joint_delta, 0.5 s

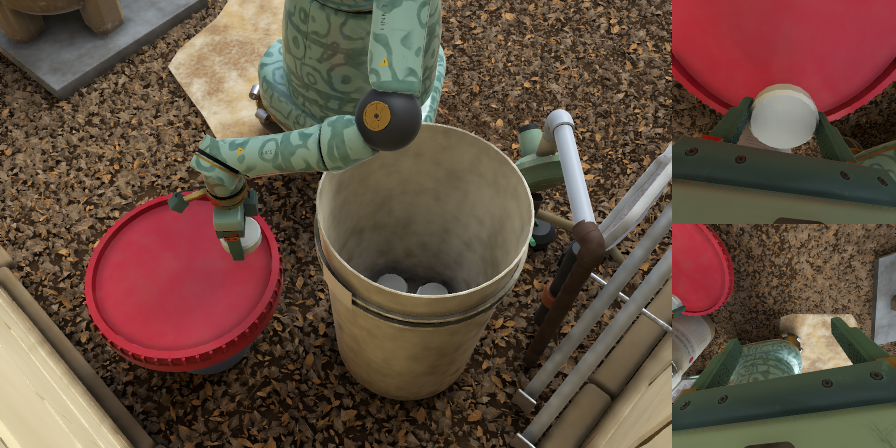R joints 143 60 -115 133 -112 93 -138, 479 -218 699, 1 -1 -100, 0 -100 1, 110. L joints 71 34 -83 85 72 -81 37, 528 208 340, 0 1 -100, -68 -73 -1, 75. Torso joints 12. Camera 856 811 1326, -39 -41 -82, -70 71 -2

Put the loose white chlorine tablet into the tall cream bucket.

R500500500500499500500500 L623616495720649335460494
